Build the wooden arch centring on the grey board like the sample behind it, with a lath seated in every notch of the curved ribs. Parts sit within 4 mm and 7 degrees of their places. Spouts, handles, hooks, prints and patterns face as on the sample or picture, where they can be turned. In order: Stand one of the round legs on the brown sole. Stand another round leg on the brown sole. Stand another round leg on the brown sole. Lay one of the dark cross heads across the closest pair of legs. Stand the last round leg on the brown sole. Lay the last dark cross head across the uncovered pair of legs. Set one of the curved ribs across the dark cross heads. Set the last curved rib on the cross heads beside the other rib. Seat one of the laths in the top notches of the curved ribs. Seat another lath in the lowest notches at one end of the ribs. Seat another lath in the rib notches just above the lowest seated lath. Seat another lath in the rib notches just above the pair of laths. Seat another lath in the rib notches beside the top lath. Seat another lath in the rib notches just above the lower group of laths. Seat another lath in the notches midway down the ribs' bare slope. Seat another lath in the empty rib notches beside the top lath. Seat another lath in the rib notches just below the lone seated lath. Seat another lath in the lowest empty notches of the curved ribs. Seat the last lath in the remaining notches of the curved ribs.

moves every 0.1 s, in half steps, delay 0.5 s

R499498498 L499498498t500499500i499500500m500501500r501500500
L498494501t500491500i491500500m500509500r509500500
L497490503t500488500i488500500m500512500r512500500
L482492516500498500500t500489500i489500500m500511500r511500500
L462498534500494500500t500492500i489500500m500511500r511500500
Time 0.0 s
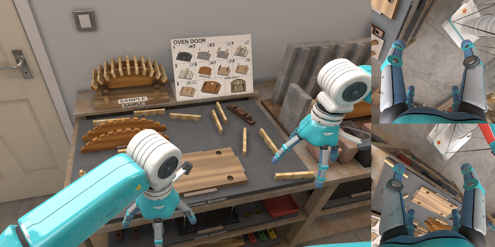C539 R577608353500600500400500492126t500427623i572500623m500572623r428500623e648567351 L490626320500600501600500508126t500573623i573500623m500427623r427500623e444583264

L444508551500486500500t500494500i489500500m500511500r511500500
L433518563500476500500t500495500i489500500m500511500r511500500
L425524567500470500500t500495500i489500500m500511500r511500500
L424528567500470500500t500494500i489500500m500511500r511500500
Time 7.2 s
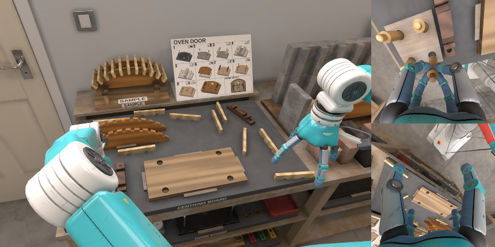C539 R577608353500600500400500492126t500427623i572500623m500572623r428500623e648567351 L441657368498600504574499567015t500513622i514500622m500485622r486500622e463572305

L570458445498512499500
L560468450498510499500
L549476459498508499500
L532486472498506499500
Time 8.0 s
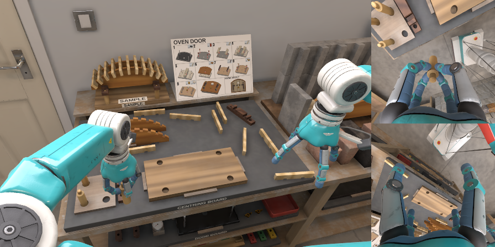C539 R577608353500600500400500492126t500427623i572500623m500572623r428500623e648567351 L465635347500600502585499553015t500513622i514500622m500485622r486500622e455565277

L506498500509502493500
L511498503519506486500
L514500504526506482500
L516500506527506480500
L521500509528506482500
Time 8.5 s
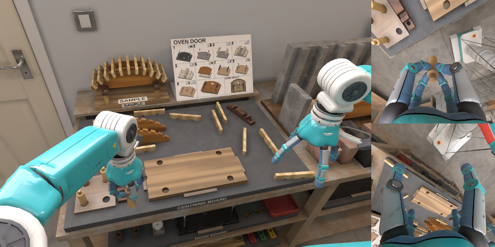C539 R577608353500600500400500492126t500427623i572500623m500572623r428500623e648567351 L468634345500600501586499552015t500513622i514500622m500485622r486500622e453566274

L521500509525506485500
L523500508518506489500
L526500511510506493500
L532502516506506498500e504478513
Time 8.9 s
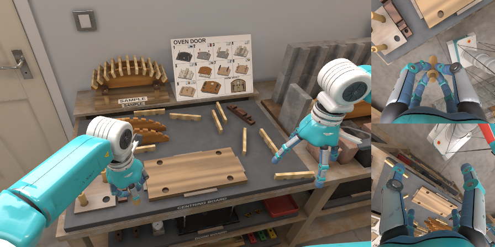C539 R577607353500600500400500492126t500427623i572500623m500572623r428500623e648567351 L471634346509599512587486548015t500513622i514500622m500485622r486500622e447577269

L537500521e508454521
L534500517501504502500e511450524
L524500512e507474523
L520500511499502502500e496518528
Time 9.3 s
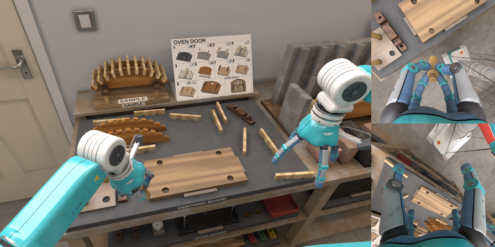C539 R577608353500600500400500492126t500427623i572500623m500572623r428500623e648567351 L475634348521593529586468540015t500513622i514500622m500485622r486500622e441598265

L522500510e491546536
L524500512499502502500e494546539
L530502517497502503500e499554554
L551506531493504506500e508570595
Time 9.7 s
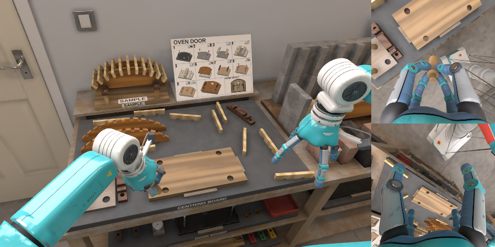C539 R577608353500600500400500492126t500427623i572500623m500572623r428500623e648567351 L482635352522593530587467536015t500513622i514500622m500485622r486500622e442590269

L571510544490506509500
L586512553489506513500
L588512554487506514500
L588514554487506512500
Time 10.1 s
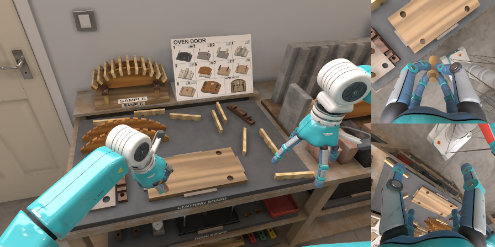C539 R577608353500600500400500492126t500427623i572500623m500572623r428500623e648567351 L487636355521593529588469536015t500513622i514500622m500485622r486500622e441596276

L588518554487506512500e577508611
L588522554489506512500e577492595
L586524553488506510500e580484583
L583528551486504510500e583484574
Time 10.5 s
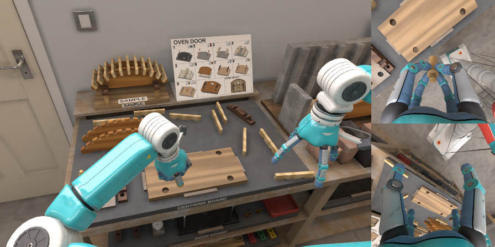C539 R577608353500600500400500492126t500427623i572500623m500572623r428500623e648567351 L501638363516596522591477535015t500513622i514500622m500485622r486500622e446610300

L581530550488504510500
L575532545493506506500
L567532537497506503500
L553530526501504502500
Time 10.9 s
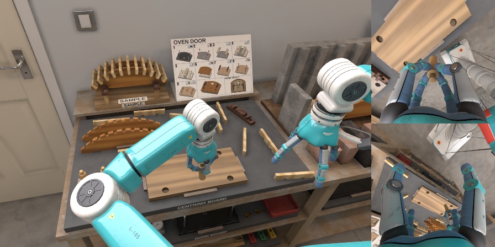C539 R577608353500600500400500492126t500427623i572500623m500572623r428500623e648567351 L520643375508599511594489532015t500513622i514500622m500485622r486500622e463612325

L542528517
L528522511500500500500
L516514504
L508506500
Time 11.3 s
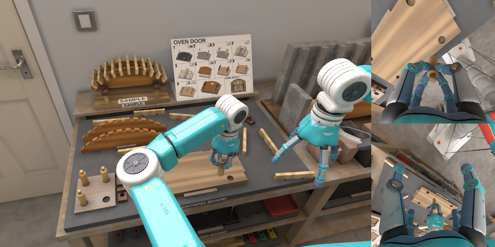C539 R577608353500600500400500492126t500427623i572500623m500572623r428500623e648567351 L535649385502600502595498530015t500513622i514500622m500485622r486500622e481610340

hold
hold
hold
hold
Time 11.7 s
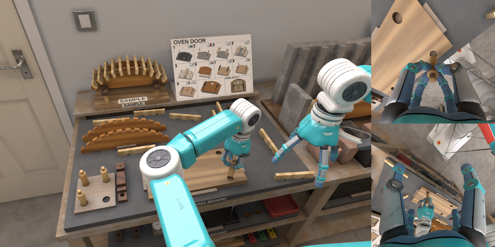C539 R577608353500600500400500492126t500427623i572500623m500572623r428500623e648567351 L546657391500600501596500528015t500513622i514500622m500485622r486500622e491613344

L498504499
L496512499502500501500
L496520499
L498522499502500501500
L499524498
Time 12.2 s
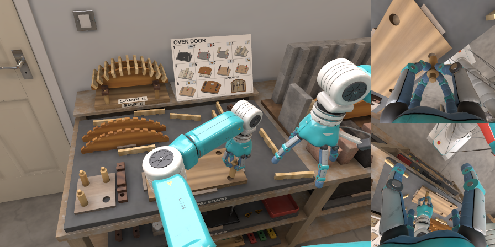C539 R577608353500600500400500492126t500427623i572500623m500572623r428500623e648567351 L547658391500600501596500528015t500513622i514500622m500485622r486500622e492614344

L501522498
L499522498
L499528498t500473479i462499465m500538467r538499465
L498530499
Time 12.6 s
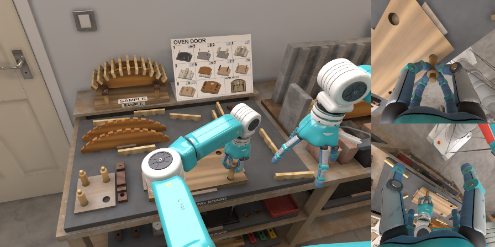C539 R577608353500600500400500492126t500427623i572500623m500572623r428500623e648567351 L546662391500600502596500528015t500513622i514500622m500485622r486500622e492615344

L497530497
hold
hold
L499514498
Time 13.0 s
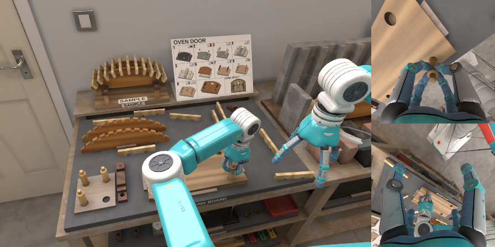C539 R577607352500600500400500492126t500427623i572500623m500572623r428500623e648567351 L547665391500600503596500528014t500513622i514500622m500486622r486500622e492617343

L499506498t500478485i469500476m500532476r531500476
L499502498t500492496i488500494m500513494r512500494
L499498498t500501500i501500500m500499500r499500500
L499498498t500502500i502500500m500498500r499500500
Lt500503500i502500500m500498500r498500500
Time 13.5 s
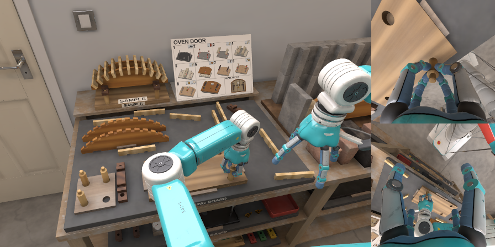C539 R577607352500600500400500492126t500427623i572500623m500572623r428500623e648567351 L547666391500600503596499528014t500513622i514500622m500486622r486500622e492618343

L499498498t500503500i503500500m500497500r497500500
Lt500505500i505500500m500495500r494500500
hold
Lt500503501
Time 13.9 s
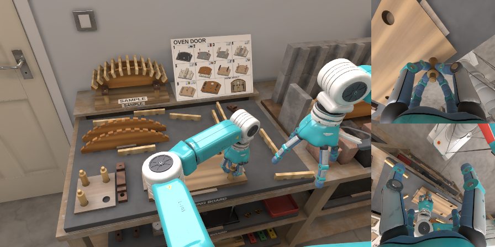C539 R577608353500600500400500492126t500427623i572500623m500572623r428500623e648567351 L546666391499600503596500528017t500515622i516500623m500484622r485500622e492617343

Lm500498501
L499490498r499500501
L499482498
L499462498
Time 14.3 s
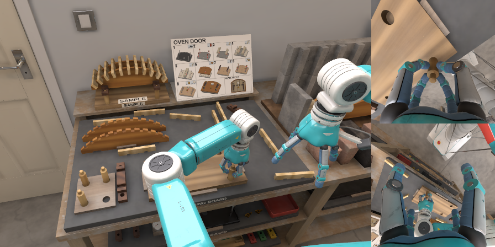C539 R577608353500600500400500492126t500427623i572500623m500572623r428500623e648567351 L546666391499600502596500528025t500519622i519500623m500481622r481500622e492617343

L498444499
L482436495
L461438488500498500500
L433450484499494498500
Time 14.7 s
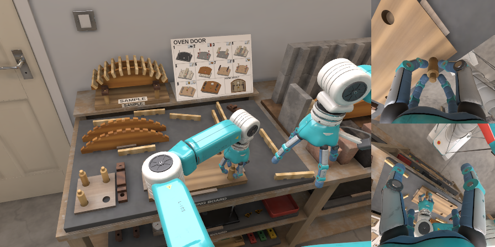C539 R577608353500600500400500492126t500427623i572500623m500572623r428500623e648567351 L546666391499600502596500528031t500522623i522500623m500477623r478500623e492617343

L411464480499488498500t500504500i505500501m500496500r496500500
L400476477500484500500
L397482473500482500500t500504500i504500500
L395486474500480500500
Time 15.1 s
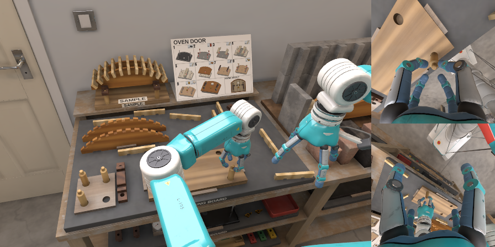C539 R577608353500600500400500492126t500427623i572500623m500572623r428500623e648567351 L545656391499600503596500528032t500522623i522500623m500477623r477500623e490612343

L395488476498480501500
L393492476498480501500
L393494474500480500500
L395494474500480500500
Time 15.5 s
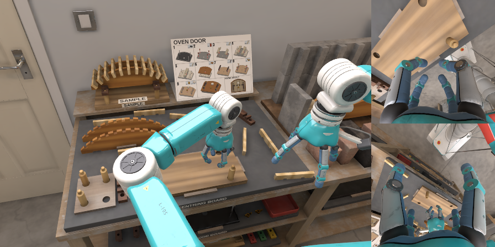C539 R577608353500600500400500492126t500427623i572500623m500572623r428500623e648567351 L527648387500600503594499535037t500525623i525500623m500475623r475500623e476608336

L395496476500480500500
L395498476499480498500
L395500476500480500500
L393500476498480501500
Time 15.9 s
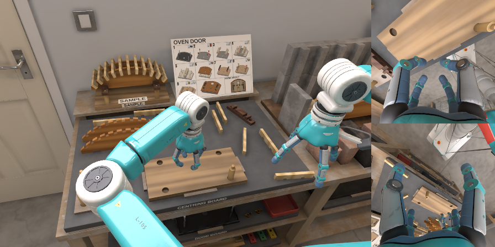C539 R577608353500600500400500492126t500427623i572500623m500572623r428500623e648567351 L504646382500600502587499549040t500527623i527500623m500473623r473500624e461606324

L393500476498480501500
L395502476500480500500
L395504474500480500500
L395504474500480500500
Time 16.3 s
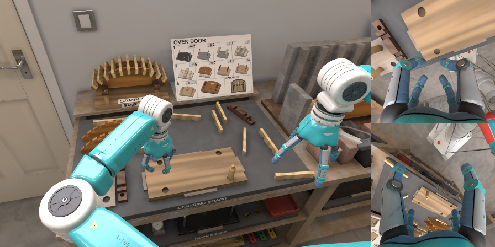C539 R577608353500600500400500492126t500427623i572500623m500572623r428500623e648567351 L481645377500600502579498561040t500527623i527500623m500473623r473500624e451604311

L395506476500482500500
L398508477500482500500
L400510477501482502500
L415510478501486502500
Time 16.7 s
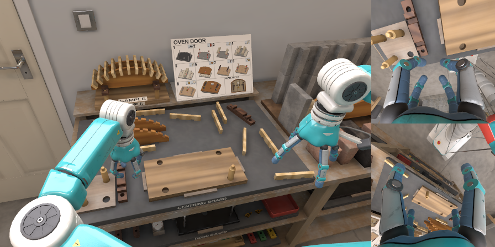C539 R577608353500600500400500492126t500427623i572500623m500572623r428500623e648567351 L458646372500600502569499573040t500527623i527500623m500473623r473500624e446601300

L435512483498492501500
L464512491500496500500
L489508497
L499502498
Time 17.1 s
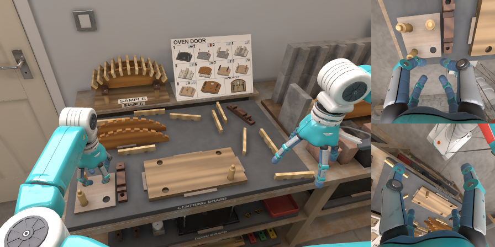C539 R577608353500600500400500492126t500427623i572500623m500572623r428500623e648567351 L435648367501600501558499582040t500527623i527500623m500473623r473500624e444600294

hold
hold
hold
L499498498
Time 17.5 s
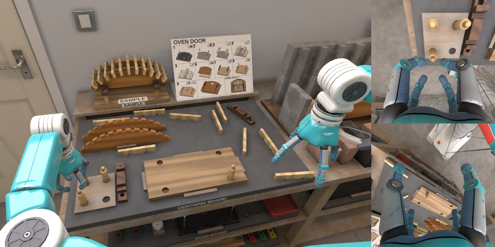C539 R577608353500600500400500492126t500427623i572500623m500572623r428500623e648567351 L421651363500600501552499586040t500527623i527500623m500473623r473500624e444601294

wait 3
L502504499
L502514499
L502536499499500502500
L502552499
L502556499
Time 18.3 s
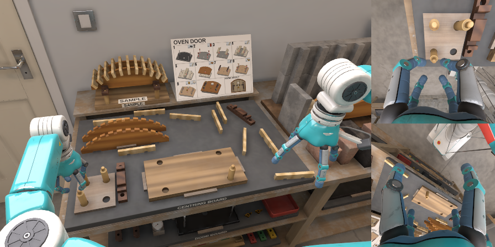C539 R577608353500600500400500492126t500427623i572500623m500572623r428500623e648567351 L421652363500600501552499586040t500527623i527500623m500473623r473500624e444601294

L499550498t500496500i496500500m500505500r505500500
L499534498t500495500m500506500r506500500
L499518498t500495500i496500500m500506500r506500500
Lt500495500i495500500m500506500r506500500
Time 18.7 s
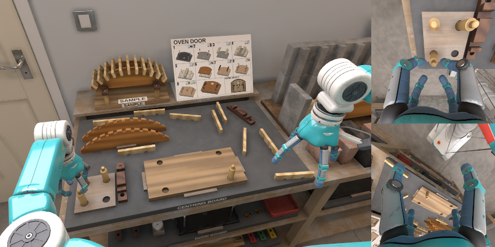C539 R577608353500600500400500492126t500427623i572500623m500572623r428500623e648567351 L421658363499600501552500586040t500527623i527500623m500473623r473500624e444603294

Lt500495500m500506500r506500500
Lt500495500i495500500m500506500r506500500
Lt500495500i495500500m500506499r506500499
Lt500495500i495500500m500506499r506500499
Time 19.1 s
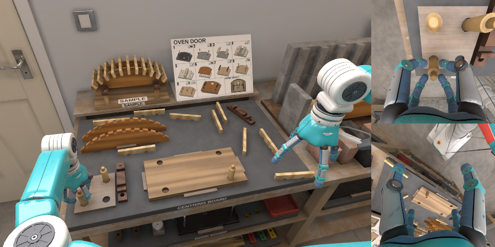C539 R577608353500600500400500492126t500427623i572500623m500572623r428500623e648567351 L421667364499600501552500586032t500523623i524500623m500477624r477500624e444607295

Lt500500499i495500500m500501499r502500499
Lt500493496i490500495m500511494r511500494
Lt500480488i474500483m500528482r527500482
Lt500476485i469500477m500533476r532500476
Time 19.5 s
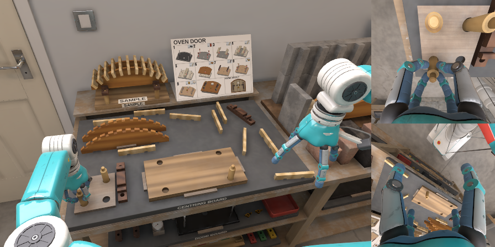C539 R577608353500600500400500492126t500427623i572500623m500572623r428500623e648567351 L421668364499600501552500586021t500517623i519500623m500483624r484500624e444608295

Lm500531477r531500477
L502492499m500530478r530500478
L502488499
L499482498
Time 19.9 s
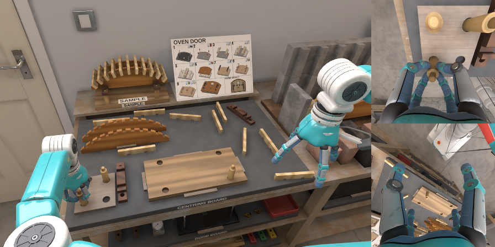C539 R577608353500600500400500492126t500427623i572500623m500572623r428500623e648567351 L421668364499600501552500586017t500516623i516500623m500485623r486500623e444608295

L499472498
L502460499
L515444502500502500500
L532434503500508500500
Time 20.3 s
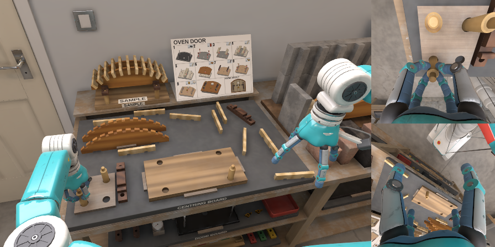C539 R577608353500600500400500492126t500427623i572500623m500572623r428500623e648567351 L421667364499600501552500586015t500515623i516500623m500487622r487500622e444608295

L561442510500518500500
L587458515500528500500
L603476519500536500500
L607488519499538498500
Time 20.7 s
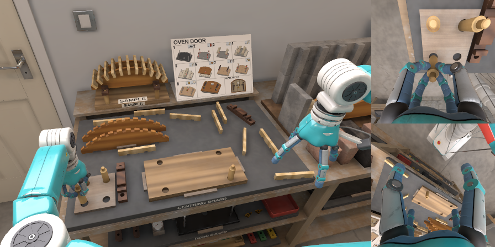C539 R577608353500600500400500492126t500427623i572500623m500572623r428500623e648567351 L422661364499600501552500586015t500515623i516500623m500487622r487500622e444605294

L610496521499538498500
L610500521500538500500
L610506521500540500500
L607510519499538498500
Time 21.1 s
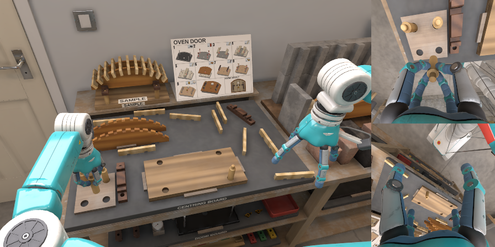C539 R577608353500600500400500492126t500427623i572500623m500572623r428500623e648567351 L436650366499600501565500576015t500515623i516500623m500487622r487500622e444601294

L605514518499538498500
L601518517499536498500i470501477m500529479r529501478
L583520514500528500500i470501477r529501479
L561522510502518499500
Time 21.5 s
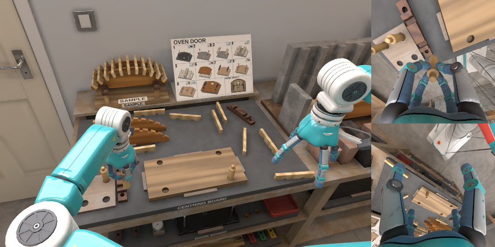C539 R577608353500600500400500492126t500427623i572500623m500572623r428500623e648567351 L460650371499600501584501555015t500515623i516500623m500487622r487500622e446603299

L532518503501510498500i470501478r529501479
L510512499
L499506498500500500500
Li470501478r529501479
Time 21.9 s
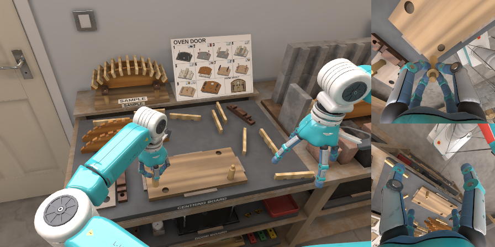C539 R577608353500600500400500492126t500427623i572500623m500572623r428500623e648567351 L482654375500600501595500530015t500515623i516500622m500487622r487500622e450607309

Li470501478r529501479
Li470501478r529501479
Li470501478r529501479
Li470501478r529501479
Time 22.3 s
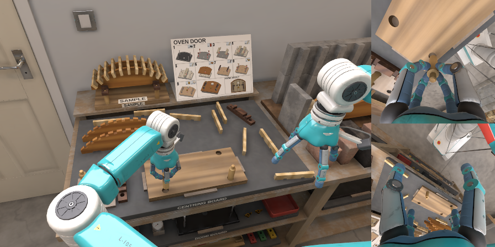C539 R577608353500600500400500492126t500427623i572500623m500572623r428500623e648567351 L488658377500600501597500524015t500515623i516500622m500487622r487500622e453611313

Li470501478r529502479
Li470502478r529502479
Li470502478r529502479
L499504498502500501500i470502478r529502479
L499512496504500501500i470502478r529502479
L499520496i470502478m501529480r529502479
L499524498502500499500i470502478r529502479
L499524498502500499500i470502478r529502479
L499522498i470502478r529502479
